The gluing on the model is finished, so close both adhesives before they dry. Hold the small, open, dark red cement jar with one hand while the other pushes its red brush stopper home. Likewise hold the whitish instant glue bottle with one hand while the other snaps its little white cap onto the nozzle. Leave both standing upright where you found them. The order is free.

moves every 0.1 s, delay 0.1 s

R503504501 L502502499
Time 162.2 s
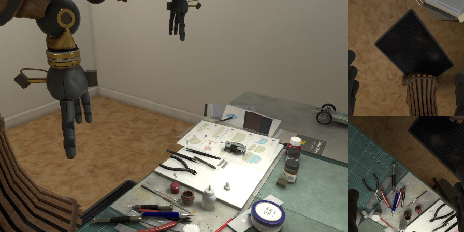C525 R448572390500600500483500599126t500425645i523574647m500574647r477574647e392469346 L508552577500600500517500402126t500576645i523426647m500426647r477426647e426510561

R503503500 L501501499i500498499r500498499
R504503501500500501500 L502501501i500490495r500490495
Li500486493r500486493
R505503501 L502502501i500481489r500481489
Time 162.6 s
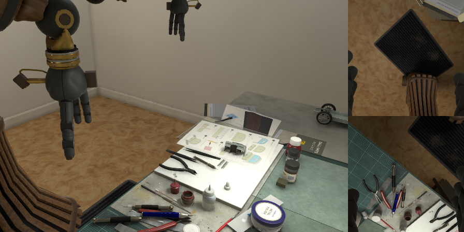C525 R448573390500600501483499599126t500425645i523574647m500574647r477574647e388474346 L508552577500600500517500402126t500576645i523420644m500426647r477420644e426510561

R504503500 Li500485491r500485491
R502503499 Li500488492r500488492
Li500491493r500491493
hold
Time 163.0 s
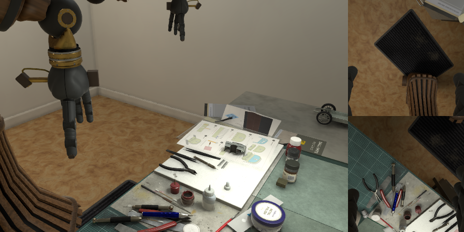C525 R448572390500600500483500599126t500425645i523574647m500574647r477574647e387475346 L508552577500600500517500402126t500576645i523402633m500426647r477402633e426510561

R502504500500500500500
Ri500503499r500503499
Ri500511495r500511495
Ri500520489r500520489
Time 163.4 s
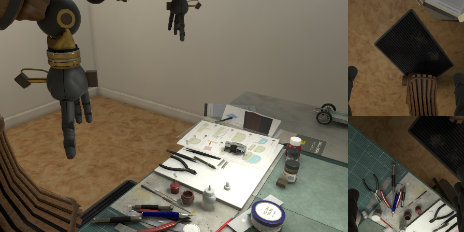C525 R448573390500600500483500599126t500425645i523575646m500574647r477575646e389473346 L507552577500600500517500402126t500576645i523398629m500426647r477398629e426510561

Ri500519489r500519489
Ri500516489r500516489
Ri500511491r500511491
Ri500507494r500507494
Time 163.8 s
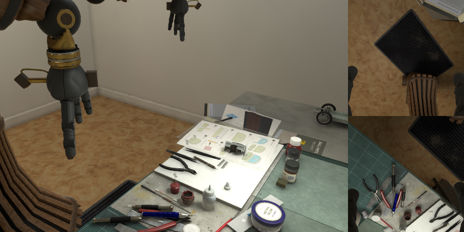C525 R448573390500600500483500599126t500424645i523597634m500574647r477597634e389473346 L507552577500600500517500402126t500576645i523398629m500426647r477398629e426510561

hold
hold
R503505500e505493500 L502503500
R503510500e505498500 L502508500e496511506
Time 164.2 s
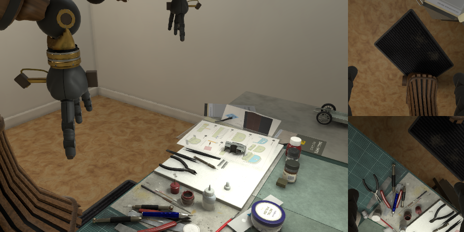C525 R448573390500600500483500599126t500424645i523602629m500574647r477602629e388473346 L507552577500600500517500401126t500576645i523398629m500426647r477398629e426510561

R503516501e504507500 L502515500e496517506
R504522501e500518500 L502520499e496523506
R504527500e493532501 L503525499e496526505
R504529500e489541502 L502528499e495526505
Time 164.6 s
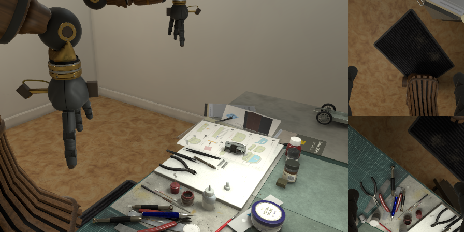C525 R448579390500600500483500599126t500424645i523602629m500574647r477602629e388479346 L508559577500600500517500402126t500576645i523398629m500426647r477398629e426515561

R504527500e492534502 L502526499e495526505
R503525500e499521500 L502522500e496525505
R503523500e504513498 L502521500e496525505
R503523500e505511498 L502522500e496525505
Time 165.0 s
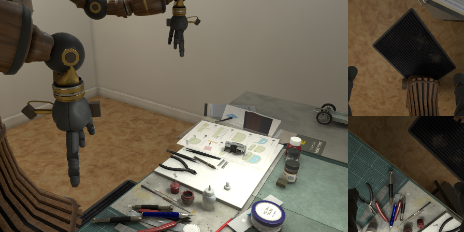C525 R448590390500600500483500599126t500424645i523602629m500574647r477602629e384496347 L508570577500600500517500402126t500576645i523398629m500426647r477398629e426525561

R503523500e504512498 L502522499e496525505
R503523500e504512498 L502521499e496525505
R503524500e503514499 L502522499e496525505
R502524500e504514499 L502523499e496525505
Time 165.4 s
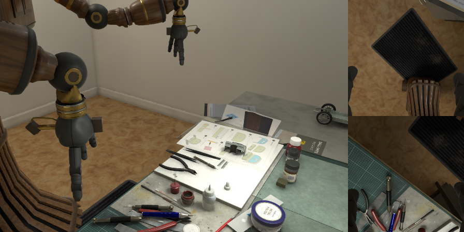C525 R448599390500600500483500599126t500424645i523602629m500574647r477602629e385504347 L508579577500600500517500402126t500576645i523398629m500426647r477398629e426534561

R503524500e503515499 L502523499e496525505
R503524500e503514499 L502523500e496525505
R503522500e506509498 L502521500e496525505
R503518500e516492496 L502517499e497524505
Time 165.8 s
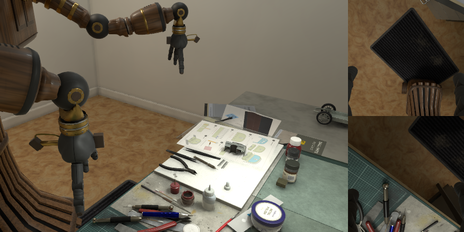C525 R448609390500600500483500599126t500424645i523602629m500574647r477602629e384514347 L508588577500600500517500402126t500576645i523398629m500426647r477398629e426544561

R503513500e520482497 L502511499e497518505
Re512486499
L501502500
hold
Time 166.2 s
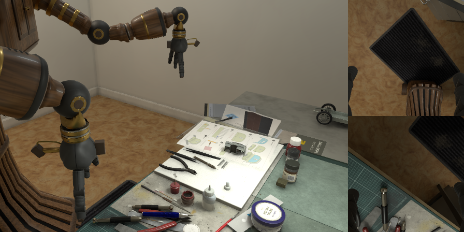C525 R448612390500600500483500599126t500424645i523602629m500574647r477602629e389512346 L508592577500600500517500402126t500576645i523398629m500426647r477398629e426550561

hold
L502503499
R504504500t500505500m500495500 Lt500495500m500505500
R508502500500503501500t500512500m500488500 L503502495499502498500t500488500m500512500
